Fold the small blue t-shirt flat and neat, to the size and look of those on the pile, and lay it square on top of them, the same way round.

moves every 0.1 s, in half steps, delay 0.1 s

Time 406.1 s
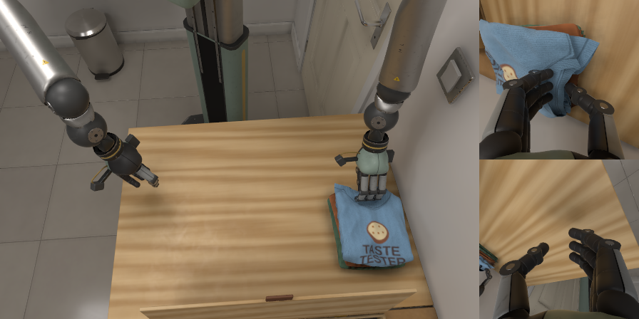C563 R434700341528596494417528549032t500474645i523524646m500524647r477524646e373601402 L580717338503587451496549587017t500518644i523483646m500483646r477484646e570579379

L501498503498500499500m500504499r500503499
Li500502500r500502500
L499496504t500500501
Lt500502501m500500501
hold
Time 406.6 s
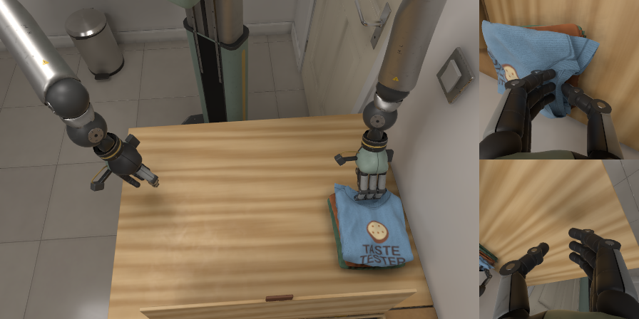C563 R434700341528596494417528549032t500474645i523524646m500524647r477524646e373601402 L580717338503587450496550587008t500513643i523486646m500487646r477487646e570579379

Lt500502501
Lt500500501m500501500
L499500502t500497499i500502500m500502499r500502500
Lt500496499m500503499
L499500502i500503500r500502500
Lt500497499r500502499
Lm500502499
